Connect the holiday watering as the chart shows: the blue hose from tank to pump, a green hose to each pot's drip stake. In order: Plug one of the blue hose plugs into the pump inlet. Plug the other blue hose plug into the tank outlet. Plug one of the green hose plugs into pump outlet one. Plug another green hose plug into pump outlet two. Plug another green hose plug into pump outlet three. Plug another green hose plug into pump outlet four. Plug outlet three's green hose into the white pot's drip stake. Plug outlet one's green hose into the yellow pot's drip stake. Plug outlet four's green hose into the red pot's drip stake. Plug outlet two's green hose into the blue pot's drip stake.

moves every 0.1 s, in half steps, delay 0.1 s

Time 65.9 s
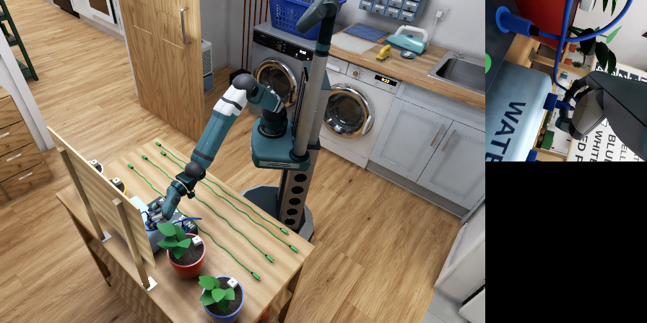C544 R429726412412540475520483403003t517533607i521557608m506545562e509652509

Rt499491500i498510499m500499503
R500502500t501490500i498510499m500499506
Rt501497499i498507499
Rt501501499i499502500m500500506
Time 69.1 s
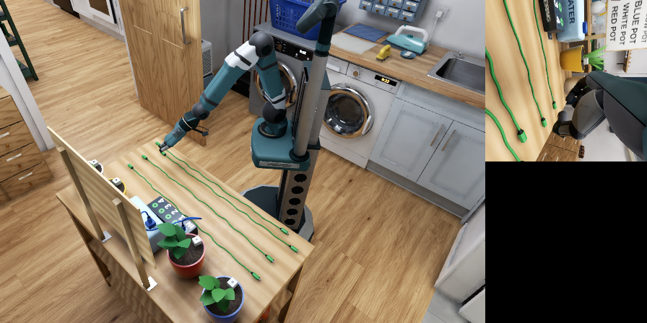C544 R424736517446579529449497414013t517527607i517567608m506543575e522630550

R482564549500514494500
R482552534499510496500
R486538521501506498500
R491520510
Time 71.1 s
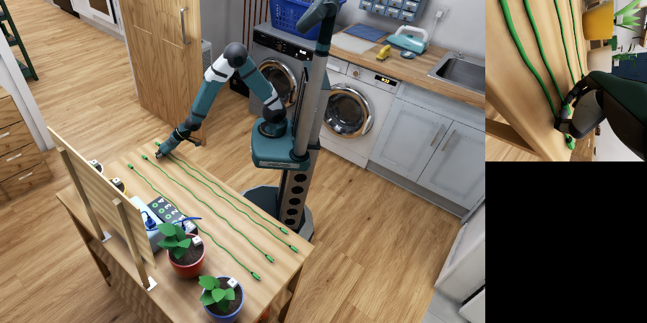C544 R415761533456582537436500423004t518532607i519559608m506543575e499640548

R504478499496504499500t501506497i501493497m500500497
R505448497490508499500t501508496i502492496
R506416493483514501500t500504498i501495498m500500497
R505402491477518500500m500500497
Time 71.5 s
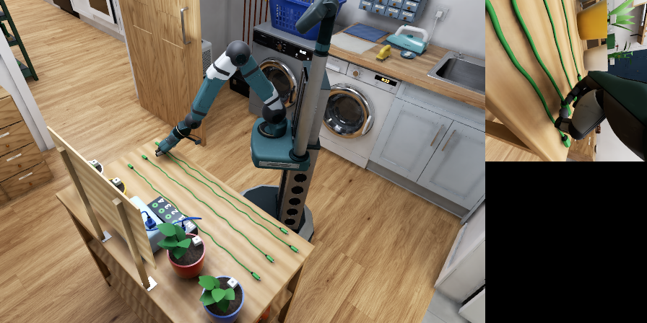C544 R416756533457583535434498425003t518533606i519558608m506543572e504638549

R505400491473520499500m500500497
R503404490471522500500m500500497
R504410487469522499500m500500497
R506416479469520499500m500500497
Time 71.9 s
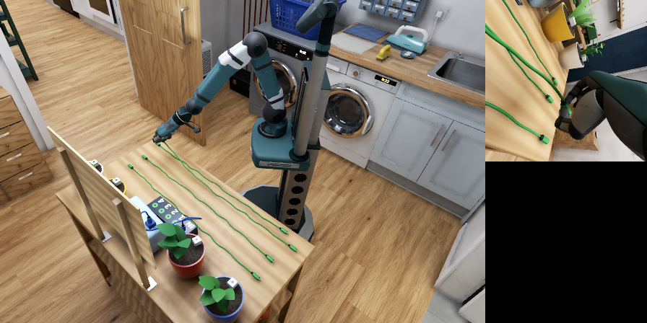C544 R417735530462589525424485437003t518533606i518558608m506543569e519630553

R510428465467518499500m500500497
R515440454466516496500
R519452441466512496500
R522462431466510496500m500501499
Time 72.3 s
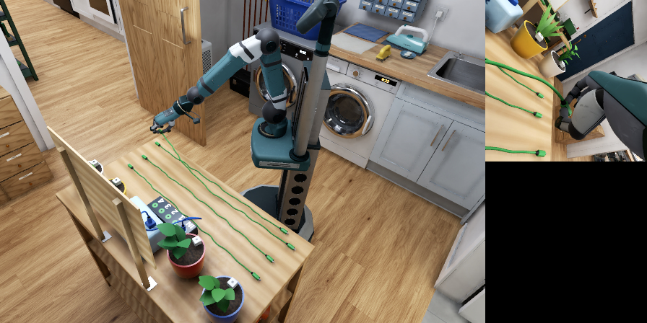C544 R419721524465593510417473452003t518533606i518558608m506543565e531627555

R525474420464508496500m500501499
R529484413462506493500t500505498i501494497m500501499
R531492407463504491500t500506497i501493496m500501499
R533498401463502491500i502492496
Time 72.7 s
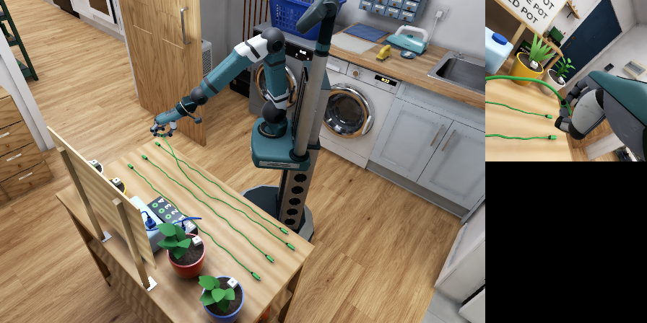C544 R425713506468594485412465468003t518533606i518558608m506544564e534627554

R533502399463500491500t501507496i502491495
R534506397463500490500t501508496m500500499
R533512399464500488500
R531516401465500486500
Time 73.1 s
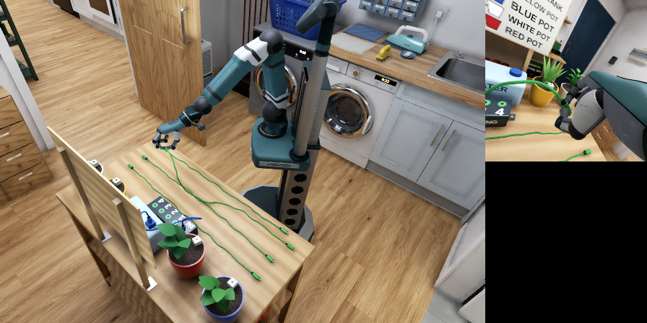C544 R432713485474588461409464479003t518533606i519558608m506545563e532627551

R532520403465500484500
R531524405465500484500
R531530407466500482500
R530536409466500482500
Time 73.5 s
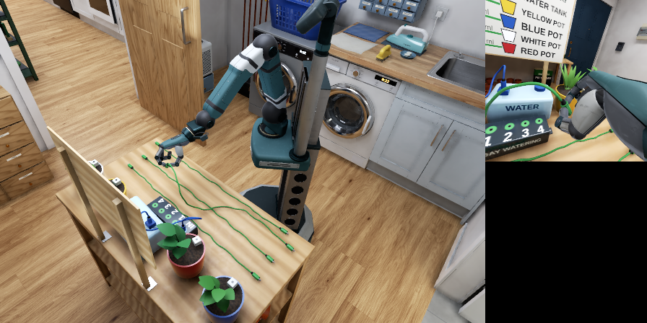C544 R437716466482580442406470487003t518533606i519558608m506545563e526630544

R530542411468500480500
R529546413468500480500
R527550414469500479500
R524554417473500480500
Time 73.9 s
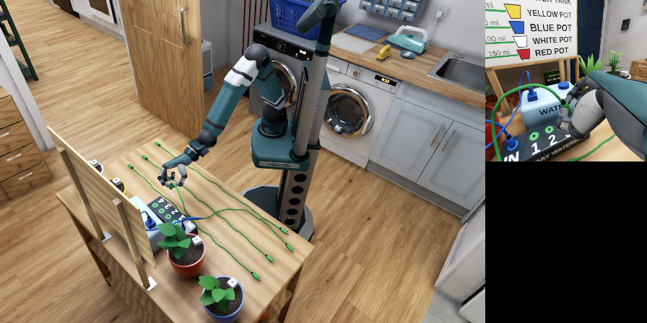C544 R444725444493564423402482494003t518533606i519558608m506545563e518635531

R517556428478500483500
R509556440484498489500
R504546457491498493500
R502534471495498496500
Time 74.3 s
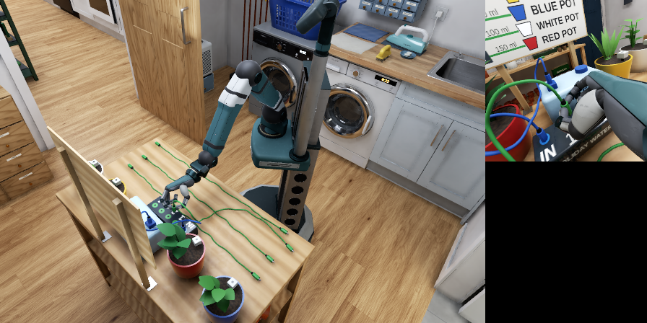C544 R448736428500551414400494496003t518533606i519558608m506545563e511645518

R500516485t501506497i501492496
R501506496t500503498i500495497
R500500500
Rm500500501
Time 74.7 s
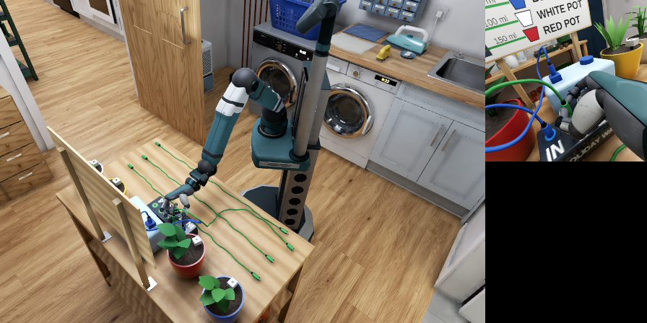C544 R448741424502549413400495495003t518533606i518558608m506545563e509649514

Rt500502499
hold
hold
hold
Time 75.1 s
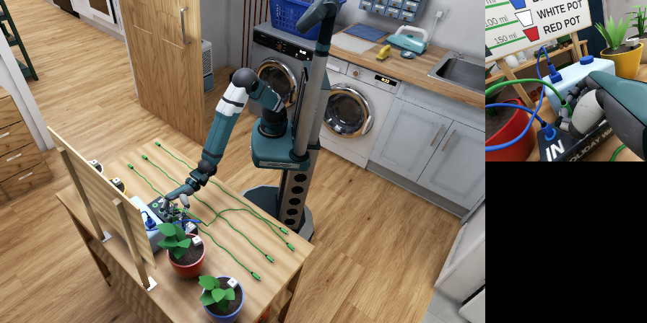C544 R448741424502549413400495495003t518533606i518558608m506545563e509649514

hold
hold
hold
R499508502499500498500
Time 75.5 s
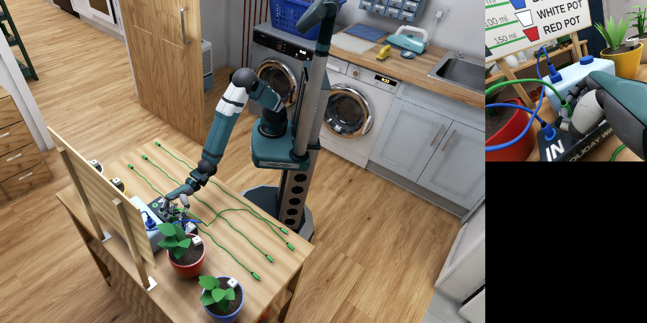C544 R448741424502549413400495495003t518533606i518558608m506545563e509649514

R501516502499502498500
R499514502
R500508500
R500506500
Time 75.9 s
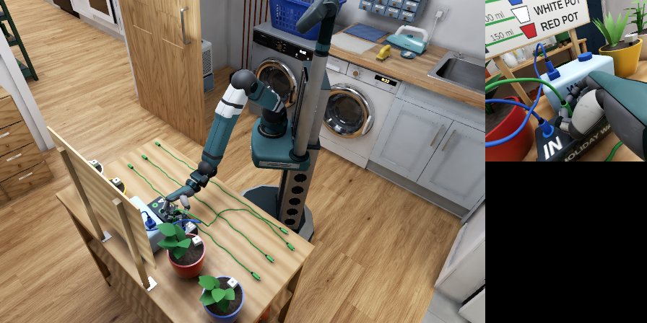C544 R448743424502548412400496496003t518533606i518558608m506545563e508650513

R500508500
R500508500t500503498
Rt500504498
Rt499505497i501493497
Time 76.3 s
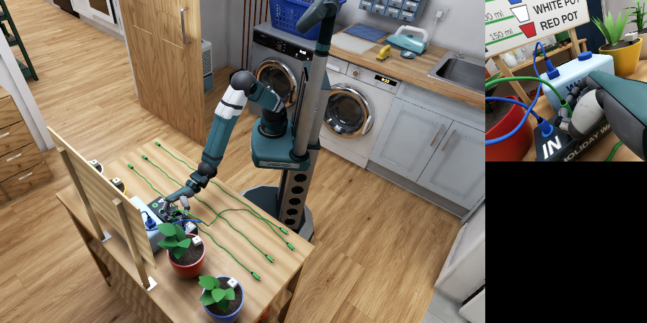C544 R448744424502548412400496496003t518533606i518558608m506545563e508651512

Rt499506497m500500499
Rt500509496i502490495m500499500
R502506501t501516491i504484490m500500501
Rt502521487i505479485m500500501
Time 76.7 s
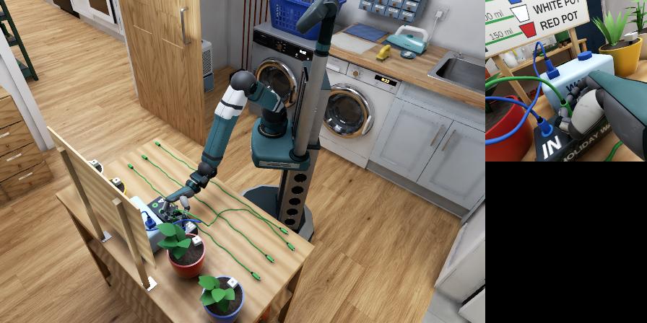C544 R448744424502548412400496496003t518533606i518558608m506545563e508651512

R502508501
R504512501t502522486i505478485m500500499
R504514501501500498500
R504518501t501522486
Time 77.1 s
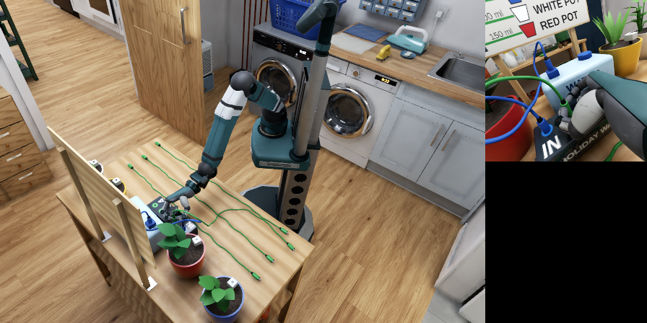C544 R448744424501548412400496496003t519534606i518558608m506545564e507651512

R504520501
R505520504
R505524504
R506522502
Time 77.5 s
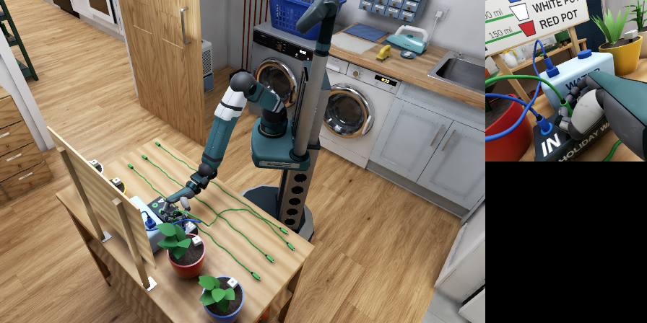C544 R448746424502548412400496496002t519534606i519558608m506545563e507652511

R506522502
hold
R505522504
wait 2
R501508502501500498500
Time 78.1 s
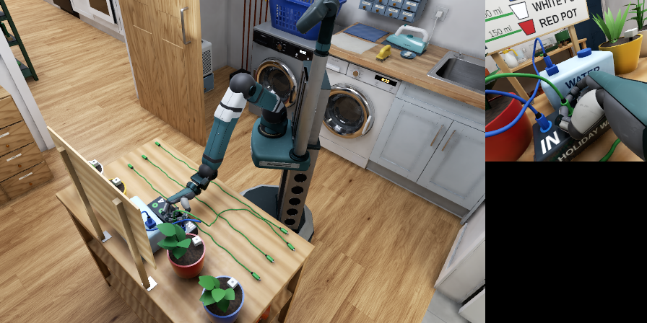C544 R449746424502547412400496496002t519535605i519559608m506545563e507652511

R500496500500500500500
R500494500
hold
hold
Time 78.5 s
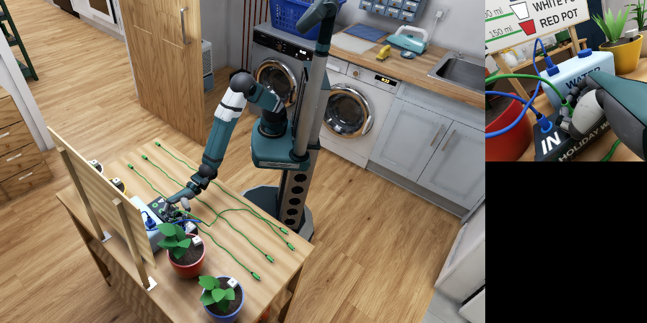C544 R449746424502547412400496496001t518535605i518559609m506545563e507652511

hold
R499500502t503516491i504482489
R499504502t501506497i501493497
Rt500499500i500501500
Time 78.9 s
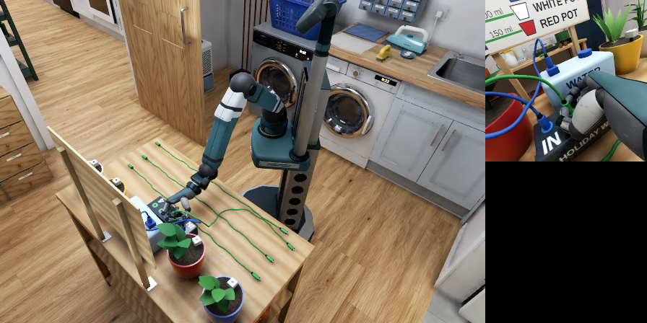C544 R449746424502547412400496496001t517535606i518559609m506545563e507652511

Rt500497500i500503500
Rt500495500i500505500
Rt499491501i499509499m500499505
Rm500498507
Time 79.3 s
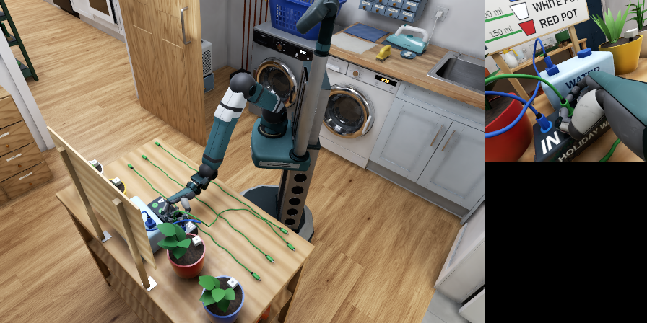C544 R449746424502547412400496496006t518532606i518562609m506545563e507652511

Rt499497500i499504499m500498507
Rm500500506
Rt500501500i500499500m500501504
R501498504m500501503
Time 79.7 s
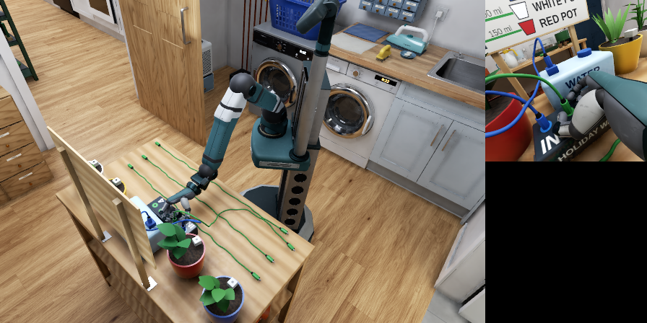C544 R449746424502547412400496496015t517526606i517569608m506543571e507652511

R501484525501502502500t501503499i501497499
R498468549507502506500t501500500i500499500
R492456571514502510500
R483452580522502517500t500499501
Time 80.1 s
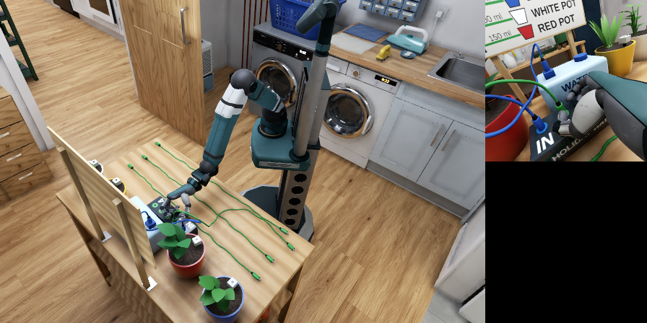C544 R449744428500548412400494497013t517527606i518567607m506543574e508648515

R474458576527500520500
R468468568531498521500
R465472563534496520500
R466474561534496520500
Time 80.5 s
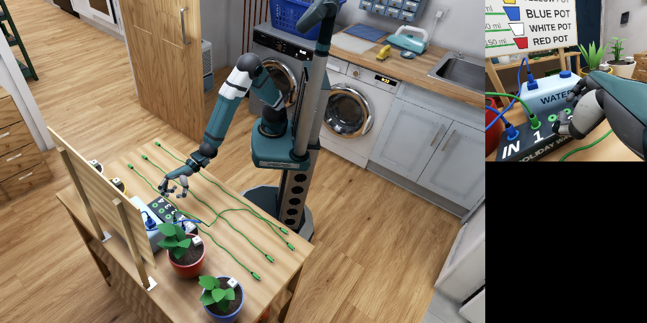C544 R443735446492564423402480495014t518526607i517567608m506544574e513639527

R466474561534494520500
R466474561534494520500
R466476561534494518500
R465482563535494516500
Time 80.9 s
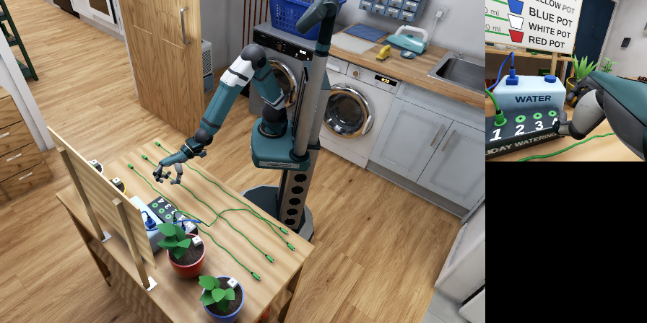C544 R436730459484579441406469484014t518527607i517567608m506544574e517635535

R464488560535492516500
R464492560535492516500
R463498562535492514500
R465502563536490512500
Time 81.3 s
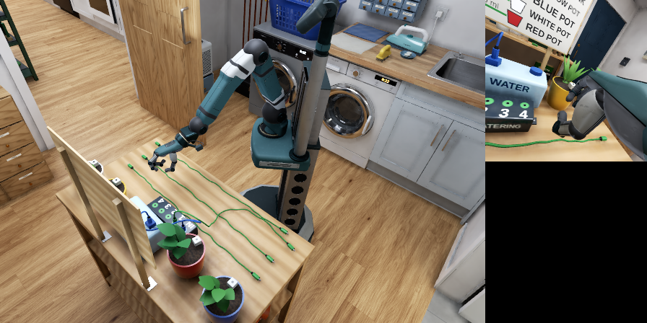C544 R429728472476589461412463470014t518527607i517567608m506544574e519632541

R465508563536490512500
R463512562536490512500
R464518560537488510500
R466522561537488510500
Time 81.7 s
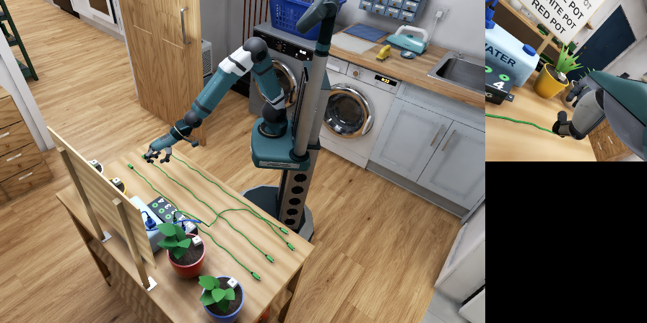C544 R421729486469594484418465454014t518527607i517567608m506544574e517632543

R465526563535488510500
R465530563535488508500
R463534562535486508500
R463534562536486506500
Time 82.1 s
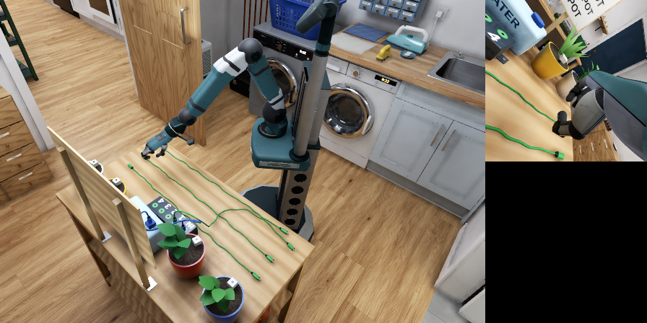C544 R414735500463593505425474439014t518527607i517567608m506544574e513634544

R465534563536484506500
R465538563536484506500
R465542557532486505500
R467548549527488501500
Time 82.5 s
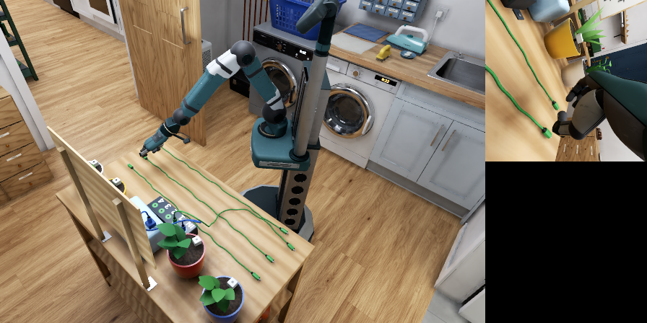C544 R407741511458588522433487427014t518527607i517567608m506544574e505637545

R476546535518492501500
R483538522512494501500
R490522512
hold
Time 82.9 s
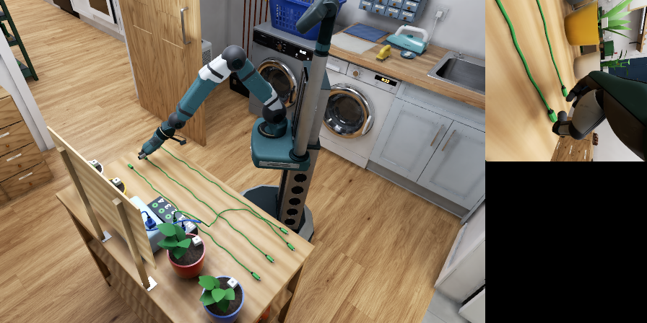C544 R401751520455583533439499420014t518527607i517567608m506544574e497642545

hold
hold
hold
R495512505500502500500
R489524509
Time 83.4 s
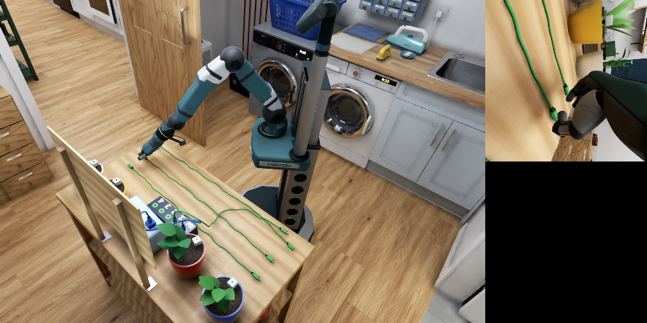C544 R400752521454582534440500420014t518527607i517567608m506544574e497643545

R484528512500502500500
R486528513500504500500
R488524511
R490520507t500505500i501495500
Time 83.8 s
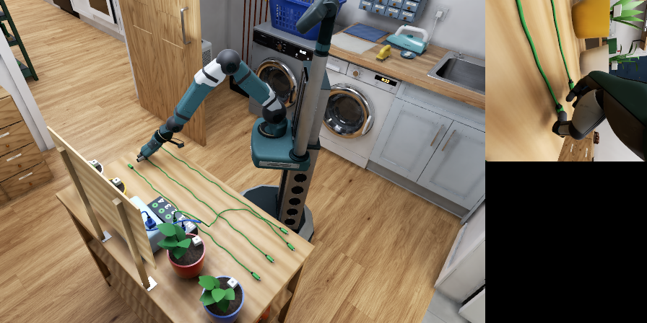C544 R397758524455582535438500421014t518527607i517567608m506544574e492646545

R492514506
R496508505500502500500i500495500
R499504504t500502500i500495500
Ri500495500
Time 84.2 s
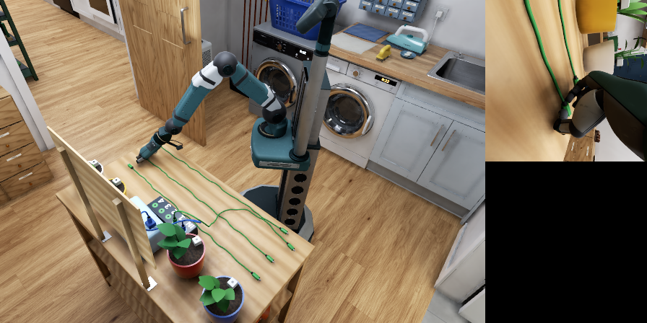C544 R395761525455582536438500422007t517531607i518562608m506543574e490648545

Rt500502500i500495500
Rt500499500i500499500
R500498500t501502498i501498498m500500499
R502476499496504499500t501505497i501495497m500500497
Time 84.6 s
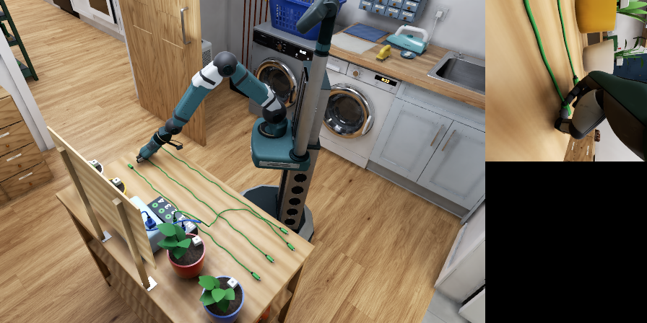C544 R395761525455582536437500422004t517532607i518559608m506543574e490648545

R503446497492508500500t501506497i501494497
R505418495484514499500t500502499i500497499m500500497
R506404493477518500500t500501499i500498499m500500497
R506404493473522499500m500500497
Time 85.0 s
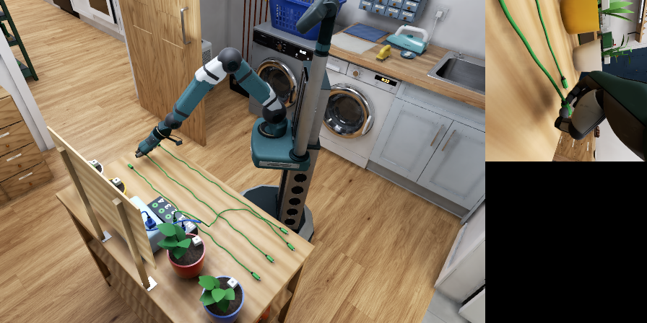C544 R396753525457584534434497425003t518533606i518559607m507544571e496643546

R504408493471524498500m500500497
R505414489469522499500t500502500i501495499m500500497
R508418486469522499500
R515428477470520497500m500500497
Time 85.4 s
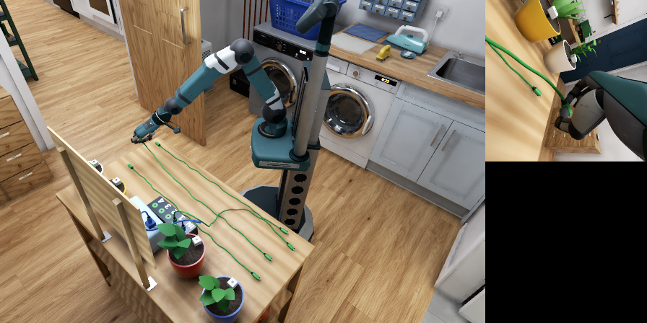C544 R397731522462590520422481440003t518533606i518559607m507544567e507636549

R518440466468518497500
R524452453466516496500
R530462446466514496500
R535470437466512496500t500503498m500501499
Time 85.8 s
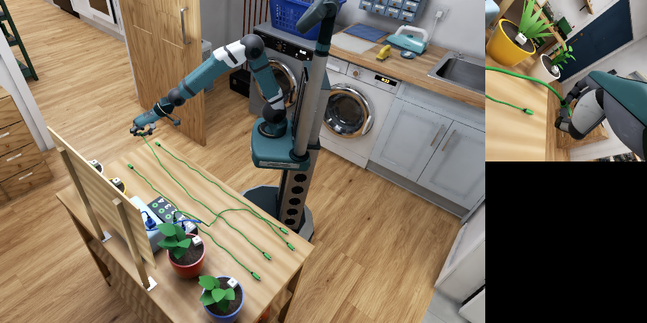C544 R401718514466594503414470458003t518533607i519558608m507544564e516632550

R539480430464510496500
R542488420464508494500i501496497
R545496415463506491500t500504498i501495497
R546502413463504491500t500505497i501494496
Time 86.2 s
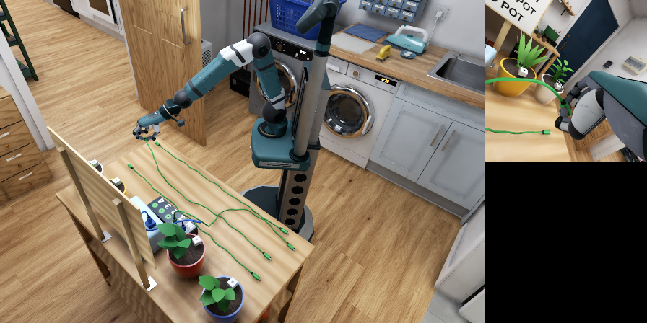C544 R410713499469593481411464473003t518533606i519558608m507545563e521630549

R548506412463504490500t500506497i501493496
R548510412463502490500i501492496
R548514414464502488500t500507496
R545518415465502486500
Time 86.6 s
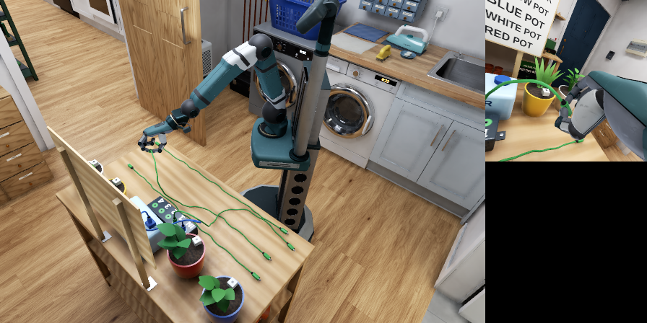C544 R418713483473588460408465484003t518533606i519558608m507545563e522630546

R545524417465502486500
R544530419465502486500i502491495
R543534421465502484500
R541540422468500482500t501506497i502492495
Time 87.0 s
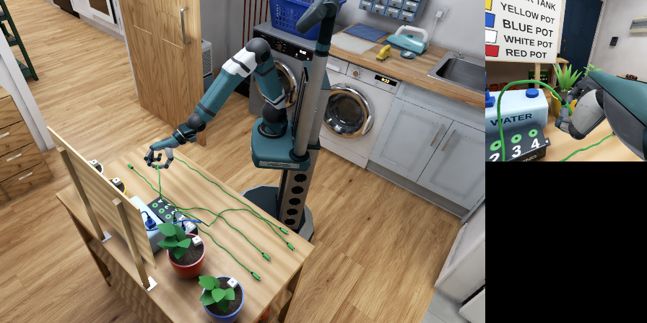C544 R429718463481575436404473496003t518534606i518558608m507545563e520632540

R541546422468500482500t500505498i501493496
R539552424468500480500t500504498
R534556424470500481500t500505497
R524556432477500485500t500506497i501492496
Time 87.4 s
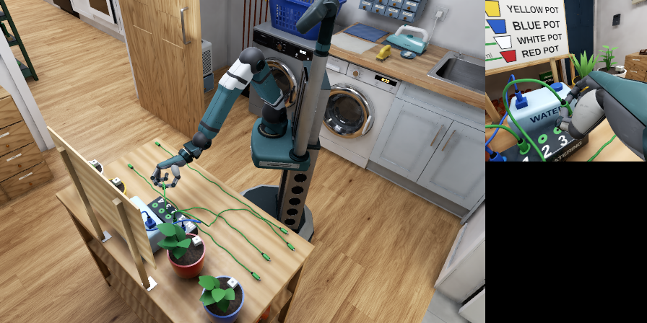C544 R437728446490560420401486502003t518533606i518558608m507545563e514638530

R513556441484498489500t501507496i502491495
R504546456490498493500t500506497i501492496
R501534469t500503498i501495497m500501499
R501516484496500499500t500502499i501496498
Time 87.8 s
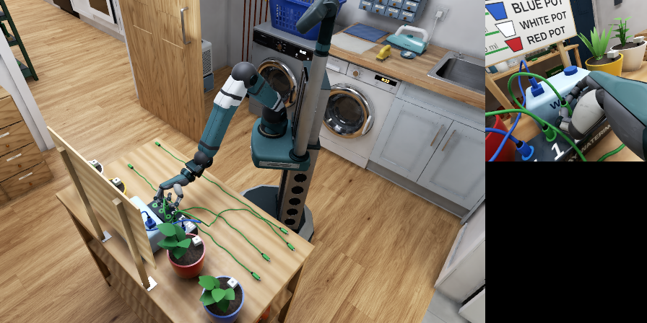C544 R440739433496550413400495502003t518534606i518558608m507545563e508647518

R501506496498500499500
Rm500499501
hold
R500500500
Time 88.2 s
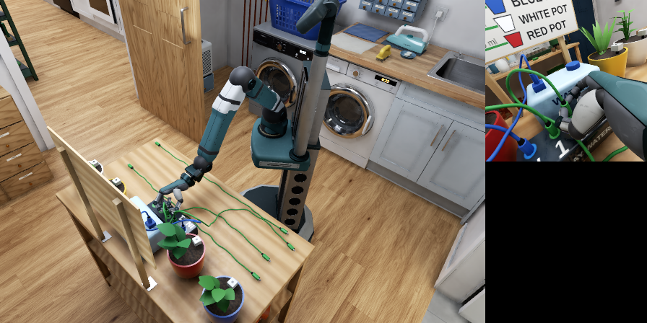C544 R441741431496548413400496502003t518533606i519558608m507545563e506649516

R500508500
R499514502498500499500
R499514502
R500510500
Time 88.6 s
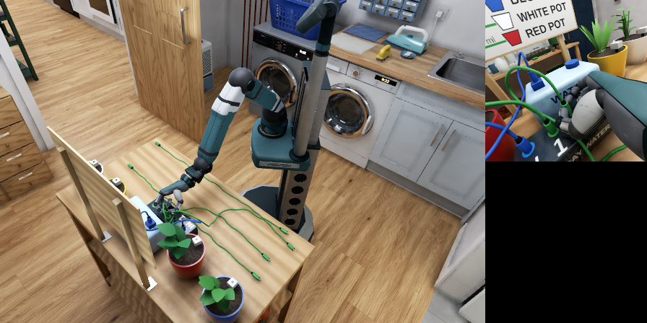C544 R440743431496548412400496502003t518533606i519558608m507544563e506650516

R500508500
R500508500
Rt500504498i501495498
Rt500505498i501494498
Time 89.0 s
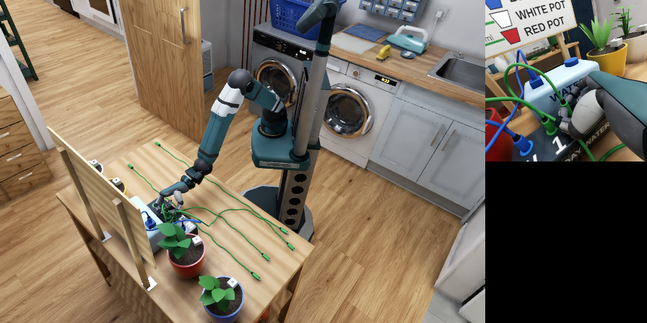C544 R440744431496548412400496502003t519533606i519558608m507544563e505651515

Rt500506497i501493497
R500504500t500507497i501492496m500501499
Rt500510496i502490495m500501500
R499506502t501517491i503483490m500500501
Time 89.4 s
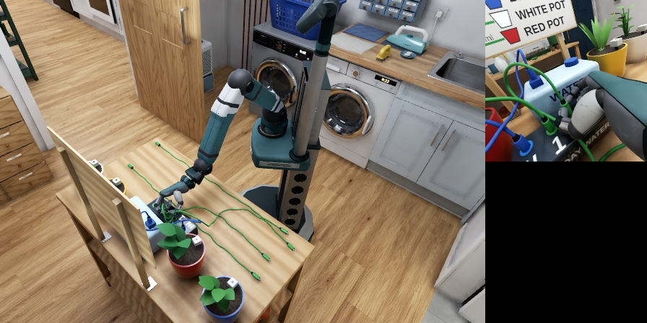C544 R440744431496548412400496502003t519533606i519558608m507545563e505651515

Rt502522486i504479485
R499508502t502523486i504479485m500499500
R502512501m500500499
R504514501
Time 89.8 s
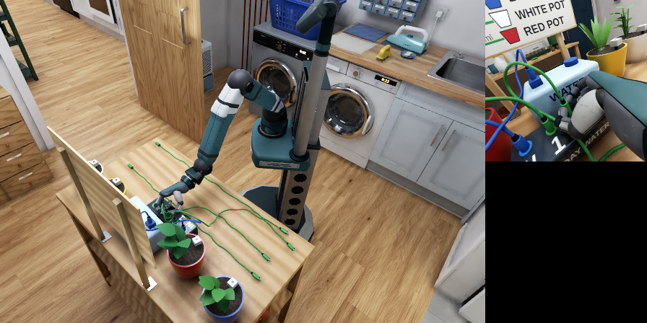C544 R440744431496547412400496502002t519534606i519558608m507545564e505651515

R504518501t501523485i505478485
R504520501
R505520504
R505522504
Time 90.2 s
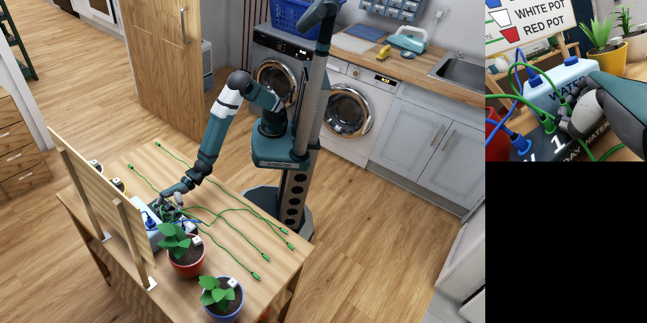C544 R440745431496547412400495502002t520534606i519558608m507545563e504652514

R505526504
R506520502
R506522502
hold
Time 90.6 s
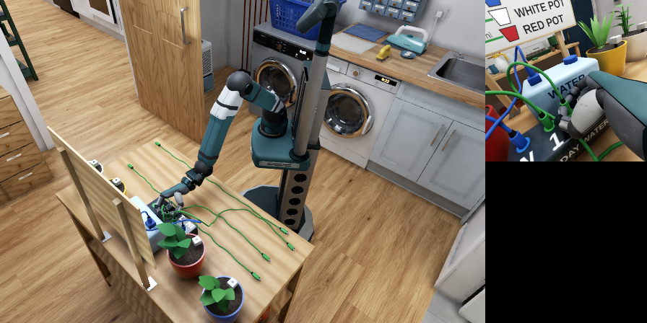C544 R441746431496547412400495502002t520535606i519558608m507545563e504652513

hold
hold
hold
R502508501501500498500
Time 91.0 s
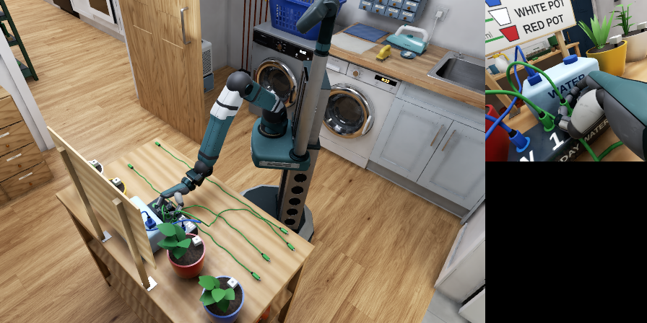C544 R441746431496547412400495502002t521535606i519559609m507545563e504652513

R499496502500500500500
R499494502
Ri505477483
hold
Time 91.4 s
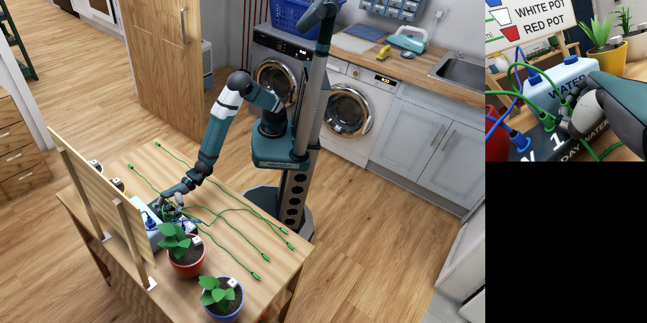C544 R441746431496547412400495502001t519535606i518558609m507545563e504652514

hold
R500500500t501520487i504479485m500500501
R500502500t500510494i502490492m500499505
Rt499497500i500504498m500500506
Rt498492500i499509499m500498508
